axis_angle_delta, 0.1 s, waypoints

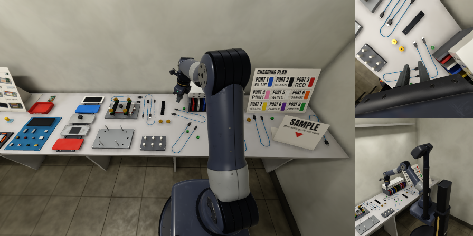R 601 140 975, 7 13 -99, 88 -47 0, 24. Base. Head 0 52. Camera 17 154 1541, 61 0 -79, 0 -100 0

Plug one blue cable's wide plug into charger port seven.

position: 4.0 5.0 -7.5; rotation: 0.20 -0.12 0.97 7.0
base: 0.0 -0.1 0.0
head: -0.2 -0.2
